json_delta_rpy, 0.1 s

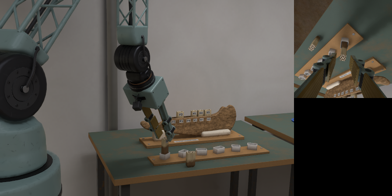R 542 397 112, 44 32 -84, -59 81 0, 40. Base. Camera 88 -853 516, 29 93 -20, 96 -30 1

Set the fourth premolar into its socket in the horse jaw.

{"arm": {"position": {"x": 0.7, "y": 0.4, "z": -2.8}}}
